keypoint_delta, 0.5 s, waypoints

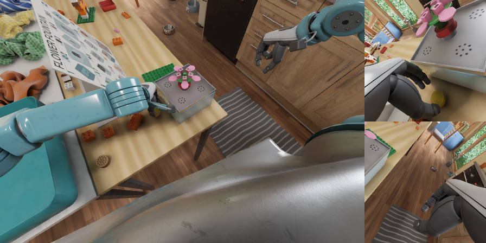R 262 333 376, 3 100 -6, -33 7 94, 11, tips 15 29 124, 15 66 125, 6 43 74. L -103 432 282, 0 100 0, 8 0 -100, 44, tips 15 -17 124, 24 -76 125, 6 -76 125. Base. Camera 488, 0 89 46, 100 0 0

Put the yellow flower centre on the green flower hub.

R500500500t500500500i500500500m500500500 L500530502500500496500500505t500500500i500500500m500500500 B500500500
